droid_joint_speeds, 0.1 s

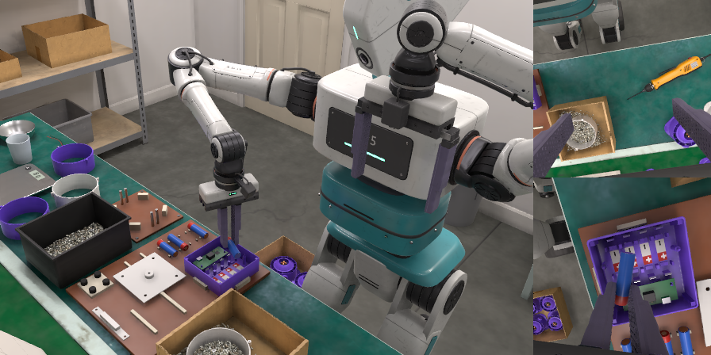R joints 105 64 -117 137 -96 76 4, 305 -243 86, 0 0 -100, 93 -36 0, 17. L joints 148 38 -101 100 -41 107 -115, 322 169 449, 0 0 -100, 0 100 0, 128. Torso joints 325. Base. Camera 997 519 928, -61 -57 -54, -69 72 3

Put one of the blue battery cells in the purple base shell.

[-0.24, -0.07, -0.09, -0.01, -0.30, -0.19, -0.83, 1.00, 0.01, 0.00, 0.00, 0.01, 0.00, 0.00, 0.01, 0.00, 0.000, 0.000, 0.000, 0.00]
